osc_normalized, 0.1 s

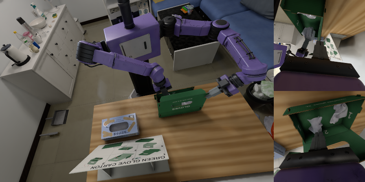R 452 81 129, 32 21 -92, 6 97 24, 3. L 554 266 189, -9 -76 -64, 99 -15 3, 1. Base. Camera 810 -78 818, -57 -1 -82, 26 95 -20

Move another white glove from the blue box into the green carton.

[0.003, -0.006, -0.109, 0.000, 0.000, 0.000, 0.88, 0.000, 0.000, 0.000, 0.000, 0.000, 0.000, 0.99, 0.000, 0.000, 0.000]
